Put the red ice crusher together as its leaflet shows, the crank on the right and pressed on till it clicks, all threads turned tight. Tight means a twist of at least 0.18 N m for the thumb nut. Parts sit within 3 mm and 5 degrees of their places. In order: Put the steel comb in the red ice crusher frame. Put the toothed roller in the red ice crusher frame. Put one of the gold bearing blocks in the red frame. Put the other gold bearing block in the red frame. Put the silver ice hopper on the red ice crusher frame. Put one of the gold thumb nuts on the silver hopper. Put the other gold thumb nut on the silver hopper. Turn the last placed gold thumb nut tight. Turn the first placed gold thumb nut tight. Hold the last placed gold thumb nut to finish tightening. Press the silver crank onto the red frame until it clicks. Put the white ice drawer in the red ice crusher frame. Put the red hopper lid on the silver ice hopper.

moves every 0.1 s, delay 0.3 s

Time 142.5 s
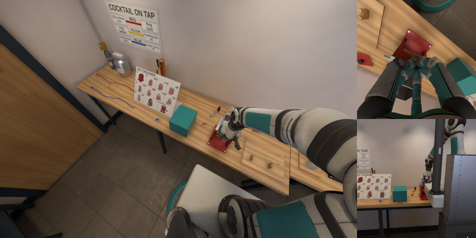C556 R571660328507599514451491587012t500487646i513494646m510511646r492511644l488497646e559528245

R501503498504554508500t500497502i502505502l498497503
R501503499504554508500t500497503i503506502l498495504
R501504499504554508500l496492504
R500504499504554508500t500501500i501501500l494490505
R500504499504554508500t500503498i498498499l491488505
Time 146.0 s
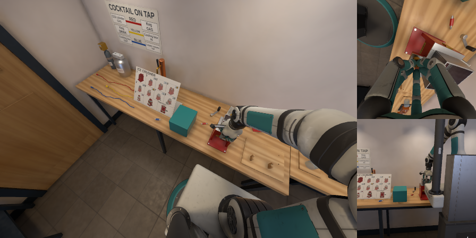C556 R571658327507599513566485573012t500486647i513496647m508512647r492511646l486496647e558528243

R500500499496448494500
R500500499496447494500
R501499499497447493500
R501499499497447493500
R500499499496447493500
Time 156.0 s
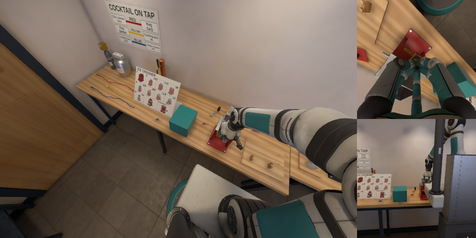C556 R571660327508599514449492586014t500487646i514496647m512514647r492512647l487497646e559528246

R501504499504554508500t500496502r500501500l499495503
R501504499504554508500t500500501i499501500l500498501
R500504499504554508500t500502500l499496502
R500505499504554508500t500504499i499502499l497494502
R500505500504554508500t500504499i499502498l496492503
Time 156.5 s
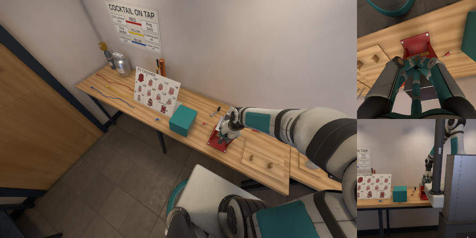C556 R571660328508599514534484593014t500484647i514495647m509512647r492511646l488497646e559528245

R500505500504554508500t500503499i498501497l494490504
R501504500505554508500t500501499i497500497l492488506
R501504500505554507500
R500504499504554507500t500498500i501499502l497499502
R500505499504554508500l494500503
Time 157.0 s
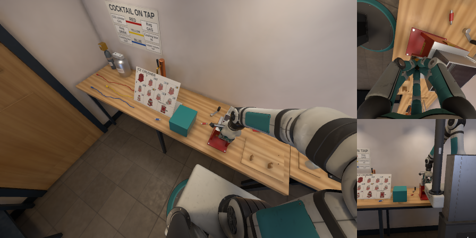C556 R571660328507599514599491512012t500488646i513497645m509512647r492512646l489496645e559528246

R500504500504554508500l491500504
R501503500504554507500m499500500l487497507
R501503499504554507500m498500500r500498500l486494507
R500503499504551507500m499500500r499497500l485491508
R500498499503533505500r499496500l483488508
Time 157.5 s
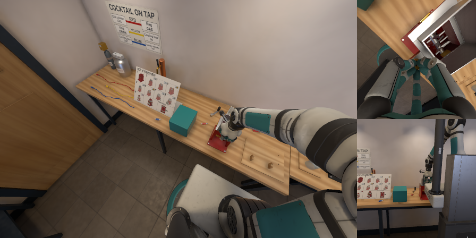C556 R571660328507599513566505425013t500486646i514496647m509512647r492513647l490499644e559528246

R500493499r499496500l481487508
R501494499r500499500l486491505
Rr501501500l505503498
Rr501502500l512508495
Rl512508495
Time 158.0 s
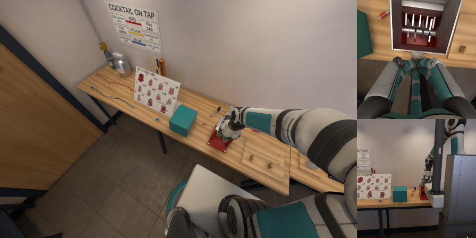C556 R571658327507599514523512403011t500486646i514496647m508512647r491509647l473486652e558528244

R500499499500497499500l507505497
R500499499499478496500r500501500
R500499499497457494500l502501499
R501499499496448493500
R501499499496447493500
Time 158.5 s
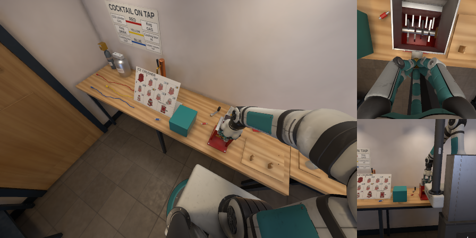C556 R571658327508599514528511405012t500486646i514496647m508512647r492511647l485495647e558528243

R501500499496447492500
R500500499496448492500
R500500499496448493500
R501499499495447493500
R501499499495447493500
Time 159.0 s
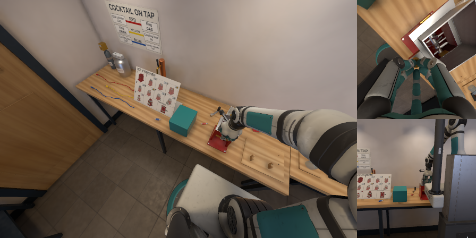C556 R571658327508599514597495477012t500486646i514496647m508512647r492511647l486495647e558528243

R501499499496447493500
R501500499496448493500
R501499499496448493500
R500499499496447493500
R500499499496447493500
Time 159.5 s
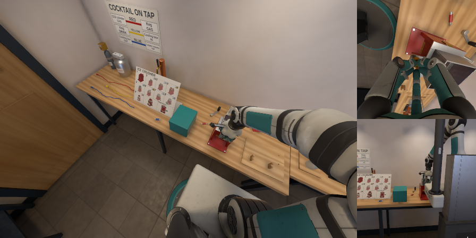C556 R571658327508599514572485567012t500486646i514496647m508512647r492511647l486495647e558528243

R501500499496447493500
R501500499496447493500
R501499499496448492500
R500499499496448492500
R500499499496447493500
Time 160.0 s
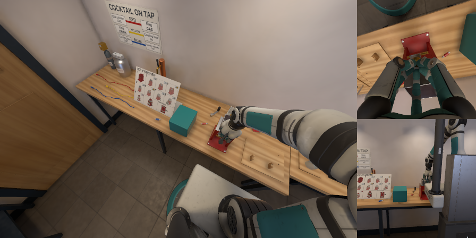C556 R571658327507599514483488598012t500486646i514496647m508512647r492511647l486495647e558528243

R501500499496447493500
R501500499496448493500
R500500499496448492500
R500499499496447492500
R501499499496447493500
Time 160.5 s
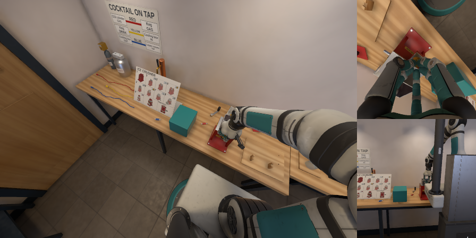C556 R571658327508599514413500549012t500486646i514496647m508512647r492511647l486495647e558528243

R501499499496447493500
R501499499496447493500
R500499499496448493500
R501501499496448492500
R501503499496448492500
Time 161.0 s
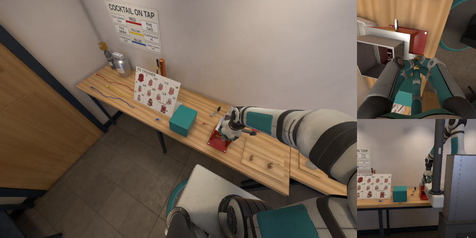C556 R571658327508599514416514447012t500486646i514496647m508512647r492511647l486495647e558528243

R501505499497463495500
R500507499499484498500
R500506499501512502500
R501504499503536505500
R501503499504550507500
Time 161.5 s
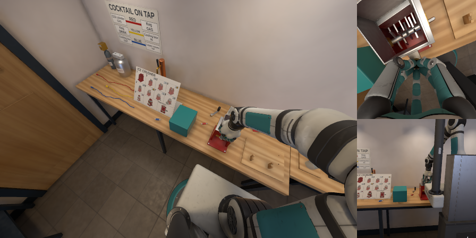C556 R571660327508599514474515405012t500486646i514496647m508512647r492511646l486495647e559528245

R501503499504553508500i500502500m501501501r498501501l502500500
R501504499504554508500i501504500r497501501l502500499
R500504500504554508500m501502501r497500501
R501503500504554507500i500501500m500504502
R501503500505554507500i501501500m501505503
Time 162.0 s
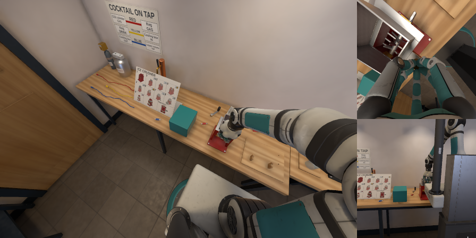C556 R571660327508599514411513455012t500486646i513496647m509510646r492512647l486496647e559528246

R501503500505554508500i501499501m500501500r502499499l499500501
R501503500505554508500i502499501m501501501r503499499
R501503500504554508500i503499502m501502501r502499499
R501503500504554507500i505499503m500503502r502499499
R501503499504554507500i506500504r502498498l500499500
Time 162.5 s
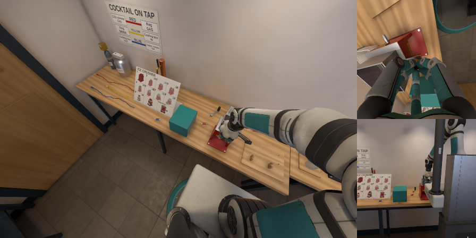C556 R571660327508599514409501540013t500486646i512496646m508511646r490512647l487496647e559528246

R501503499504554508500i507501504m499502501
R501503499505554508500t500500501m499500500r500499500l499497500
R501504499505554508500
R501504499504554508500
R501503499504554508500i499499499m500498499r499500501l500499501
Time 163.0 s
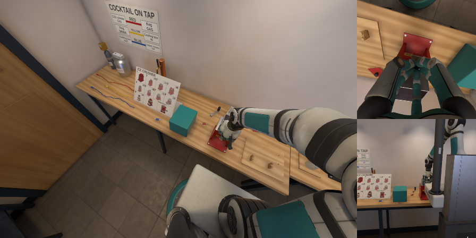C556 R571660327508599514492487599013t500486647i513496647m508514648r493511646l487497646e559528245

R501503499504554508500t500499499i495499497r499500500l499497503
R500503499504554508500l499495504
R500504499504554508500t500498499i498500499l498493504
R500504500505554507500t500499500l496490505
R501504500505554507500t500500501i499501500l492488505
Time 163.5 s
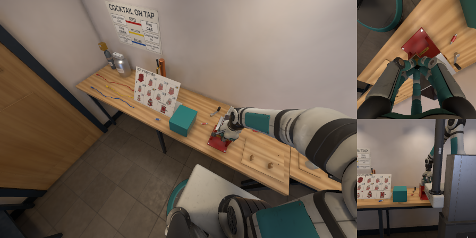C556 R571660327508599514579486560013t500486646i514495647m508512647r492512647l489498645e559528246

R500504500505554508500l488488506
R500504500505554508500l484489506
R500504499504554508500l484491506
R500504499504554508500l483493506
R500504499504554507500l481494507
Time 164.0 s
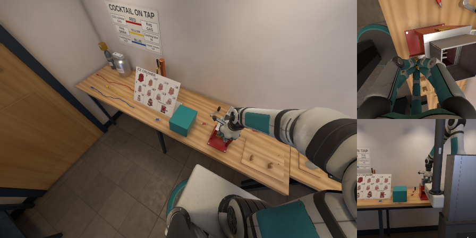C556 R571660327508599514597496477013t500485647i513496647m508512647r491511647l491495645e558528245

R500504499504554507500l478495508
R500501499504546506500r500501501l479496508
R500496499503526504500l479497508
R499493499l481498507
Rt500501500l505502499
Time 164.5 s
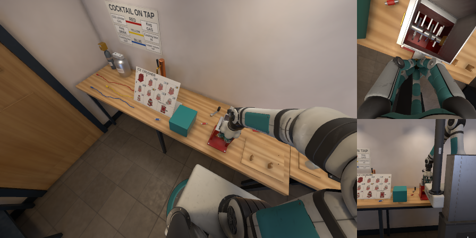C556 R571660328508599514530511405013t500485647i513496647m508512647r492512647l487496646e558528246

Rl514503495
Rl515502495
Rl510501496
R501499499499493499500
R501499498497474496500
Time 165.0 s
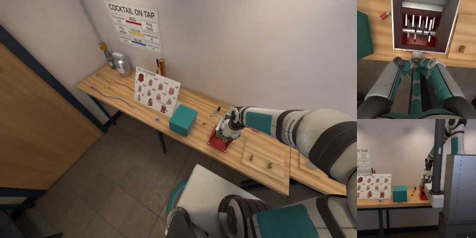C556 R571658327508599514523512403013t500486647i513496647m508512647r491512647l481495649e558528243

R501499498496457494500r500499499
R501499499496449494500
R501499499496448494500
R501500499496448493500
R501500499496447493500
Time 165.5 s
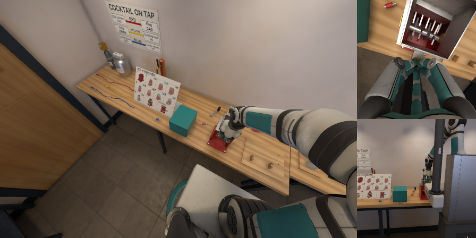C556 R571658327508599513562505422012t500486647i513496647m508512647r492512647l486495647e558528244

R501499499496447493500
R501499499496447493500
R500499499496447493500
R500500499496448493500
R501500499496448493500
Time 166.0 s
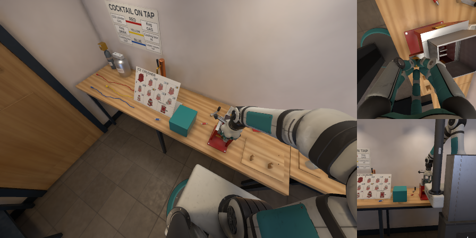C556 R571658327508599513598490518012t500486647i513496647m508512647r492511646l486495647e558528244

R501499499496447493500
R501499499496447493500
R500499499496447493500
R500500499496447493500
R501500499496448493500
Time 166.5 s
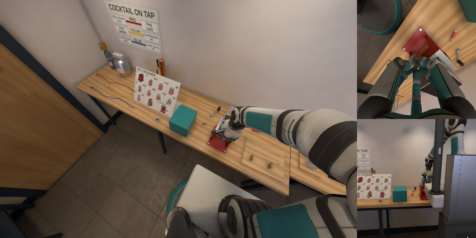C556 R571658327508599514547484587012t500486647i513496647m508512647r492511646l486495647e558528243

R501499499496448493500
R501499499496447493500
R500499499496447493500
R500500499496448493500
R501499499496448493500
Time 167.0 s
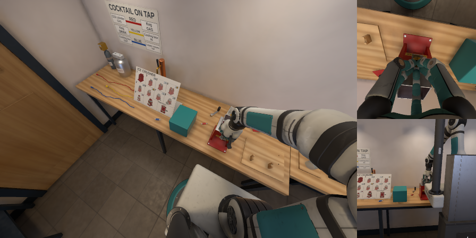C556 R571658327508599514453491588012t500486647i513496647m508512647r491511646l486495647e558528243

R501499499496447493500
R501499499496447493500
R500500499496447493500
R500500499496447493500
R500499499496447493500
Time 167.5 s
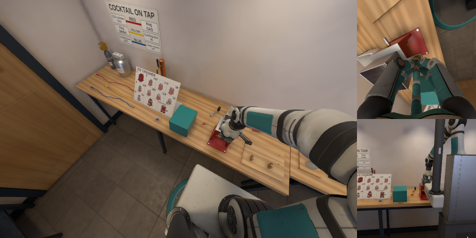C556 R571658327507599513401506511012t500486647i513496647m508512647r491511646l486495647e558528243

R501499499496448493500
R501501499497448493500
R501503499497449493500
R501505499497464495500
R501507499499486498500
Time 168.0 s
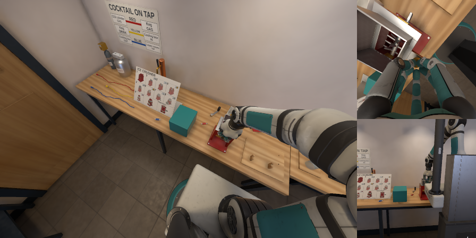C556 R571658327507599513437515424012t500486647i513496647m508512647r491511646l486495647e558528244

R500506499501515502500
R501504498503539505500
R501503499504550507500i501501500m499500499r500500501l500499501
R501503499504553507500i501502499l500498502
R502503500504554507500i501500500r498501502l500496502
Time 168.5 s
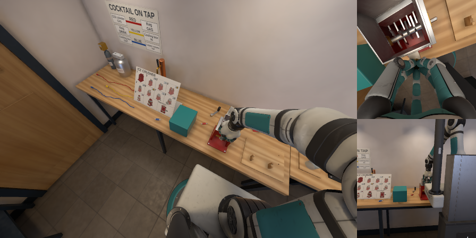C556 R571660327508599513458515411012t500486647i513495647m509511647r492511646l487496646e559528246

R502503499504554507500m498501500r497501502l500494502
R502503499504554507500i500499500r496500502l499492502
R502503499504555507500
R502503500504555507500
R502503500503554508500
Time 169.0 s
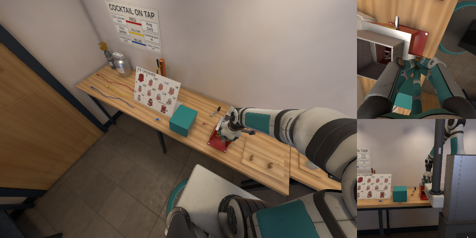C556 R571660327508599514401508494012t500486647i514496647m508512646r493513647l488495647e559528246

R502503499503554508500m501499500r500499498l499502499
R502503498504554507500t500500499i499502500m502499500r502500498l498502499
R501503498504554507500t500499499i499505500l498501498
R501503499504554507500i499506501m500499500l498499499
R501503499504554508500t500499500i500506501m498500501r501499500l500498499
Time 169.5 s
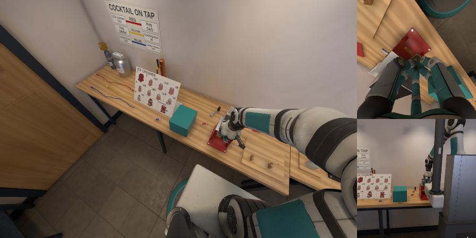C556 R571660327507599514432495573013t500486647i514494646m508512647r491512647l487496647e559528246

R502502500504554507500i501507500m494501501r500499500l501498501
R502502500504554507500
R502503500504554507500i501499498m495501498l501500501
R503503500504555507500i502497498m493502496
R503503499504555507500t500501501i502495498m495502497r498500501l502500500
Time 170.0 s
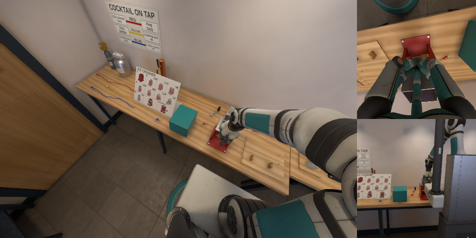C556 R571661327508599513523485596013t500485646i513496647m512511648r492511647l485495646e559528246

R501503498504554508500m498499498r495500502l502499501
R500503498504554508500t500502501i500500501m500499500r492500503l503497501
R500503499504554507500i499502502r490500503l503495501
R501502500504554507500t500499500i499503501m501499501r501500499l499499500
R502503501505554507500t500496500i498505502l498500499
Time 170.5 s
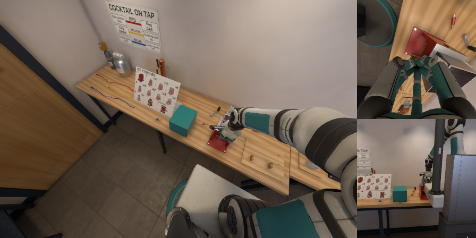C556 R571661327507599513597490523012t500487647i515493645m507513646r491511647l487497647e559528246

R502503501505554507500t500493501i499507501l499500499
R501503500504554507500t500493501i499506501m501500501
R501503499504554508500t500498501i502505501r501499500
R501503499504554508500t500503500i505504501l502497500
R501500498503545506500
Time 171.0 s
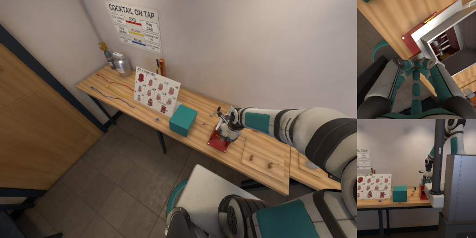C556 R571661327508599514574503433015t500482647i510497647m509512647r492512647l485497647e559528246

R501495499501524503500t500503499i504499500r498498500l501499500
R502488499500501500500i504498499m498500499r497498500
R501480499499482498500i501497499
R500474499498468496500i500499500r500501500
R500471499497459494500m501500500r501501500
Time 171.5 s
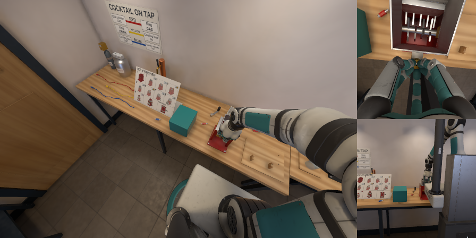C556 R571658327508599513526511404013t500485646i514497647m509512647r491511647l487495647e558528243

R501475499497464495500i499500500m501500500
R501486499498480498500i499500500
hold
hold
hold
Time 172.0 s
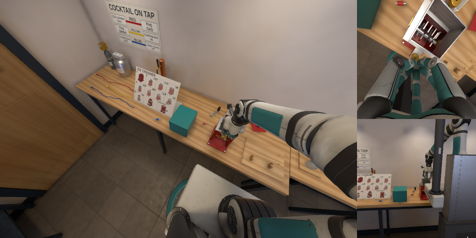C556 R571647327508599514573504432012t500486646i514496647m508511646r492511647l487495647e557527235

hold
R502499500500496499500
R502499502499491499500
R503500504498485499500
R505500506497479498500
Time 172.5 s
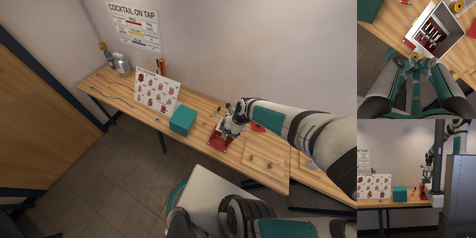C556 R571646327507599513574503433012t500486646i514496647m508511646r492511647l487495647e557527235

R506499508497472498500
R506499509497468498500
R507499509497467498500
R506500509496467497500
R506500509496467498500
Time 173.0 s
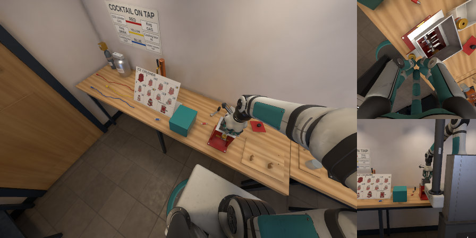C556 R573646331506599511596498472012t500486646i514496647m508511646r492511647l487495647e558528240

R506500509496467498500
R507499509497467498500
R507499509497466499500
R506499509497466499500
R506499510498467499500
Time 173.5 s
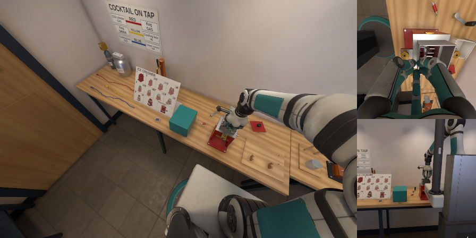C556 R576646336504600507594494532012t500486646i514496647m508511646r492511647l487495647e560528248

R506499509498467500500
R506499509497466500500
R506499509497466500500
R506499509498467500500
R506500509498467500500
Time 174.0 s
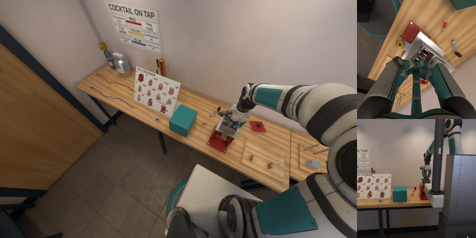C556 R579646342502600504557496582012t500486646i514496647m508511646r492511647l487495647e561530255

R506499509498466501500
R506499509498466501500
R506499508499467501500
R506499508499467501500
R506499509499466501500
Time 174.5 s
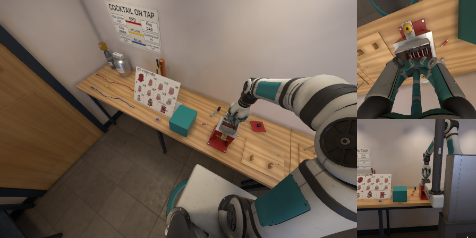C556 R582646347500600500505500600012t500486646i514496647m508511646r492511647l487495647e564532262

R506499509498466502500
R506499509499467502500
R506499509499467502500
R506499508499466503500
R506499509499466503500
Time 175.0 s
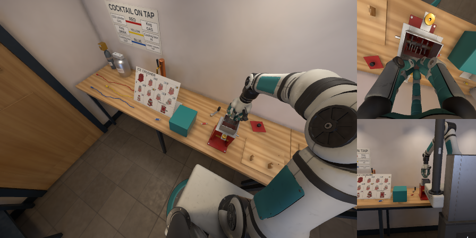C556 R585646352498600497446502584012t500486646i514496647m508511646r492511647l487495647e566535268

R506499509500467503500
R506499509500467503500
R507500508500466503500
R506500508500466504500
R506501508500467504500
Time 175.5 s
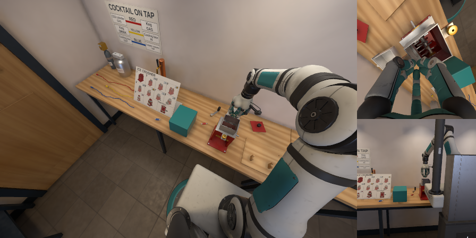C556 R588646357496600493407499537012t500486646i514496647m508511646r492511647l487495647e568538274

R506502509500467504500
R505503508500467504500
R505504508501467505500
R505505507501468505500
R505508506500472504500
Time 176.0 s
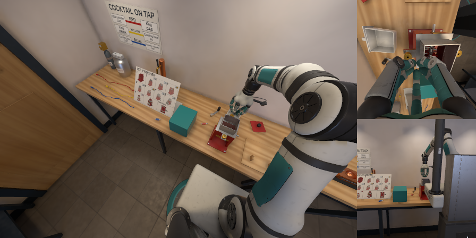C556 R591647363494599489403492476012t500486646i514496647m508511646r492511647l487495647e570542281

R504512505500477503500
R503515503501485502500
R502514501501491502500
R501511499
R501507499
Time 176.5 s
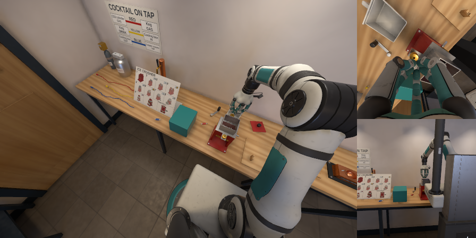C556 R593653367493599486429486431012t500486646i514496647m508511646r492511647l487495647e572547287

R500504499
hold
R500499498
hold
R501499499500499500500
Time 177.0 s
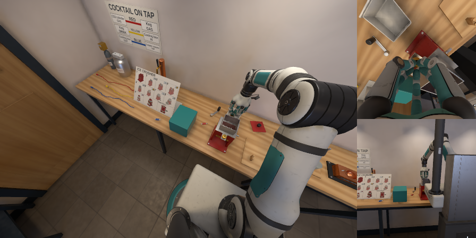C556 R593657367492599486432485428012t500486646i514496647m508511646r492511647l487495647e573548288

R501504499500497500500
R500509498500498500500
R500507498499518497500
R500502498497540494500l500501500
R501502498496552493500l499500501
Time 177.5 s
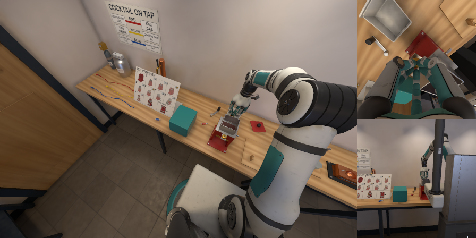C556 R593659367493599486434485427012t500486646i514496647m508511646r492511647l487495647e573549289

R501502498496554493500r496498501
R501502498496554492500r494497501l498499502
R501503498496553492500r491497502l497498502
R501503498496553492500r489496502
R501503498496554493500r487498503l496499502
